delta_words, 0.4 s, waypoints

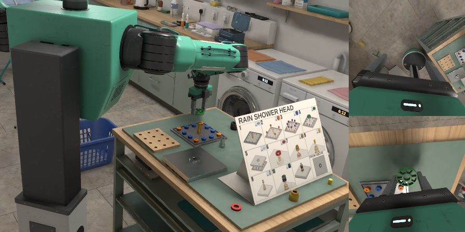R 169 772 1812, 0 100 1, 75 -1 66, 57. L -408 431 1858, 0 100 0, 96 0 -27, 110. Base. Camera 837, 3 41 91, 100 -7 0

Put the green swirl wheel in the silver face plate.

R left 3 up 40 near 150 tipaway 0 close 5 L right 1 near 1 B500500500
